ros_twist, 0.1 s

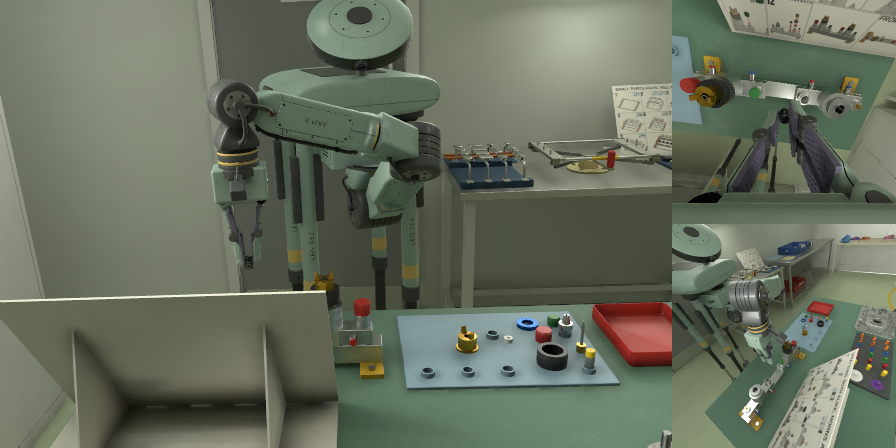R 605 -353 1066, 0 1 -100, -17 -99 -1, 12. Base. Camera 1548 -450 1425, -92 24 -32, 27 96 -5

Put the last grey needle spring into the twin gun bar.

twist: {linear: {x: -0.078, y: -0.216, z: -0.042}, angular: {x: 0.00, y: 0.00, z: 0.00}}
gripper: {position: 0.009}
cmd_vel: {linear: {x: 0.000, y: 0.000}, angular: {z: 0.00}}
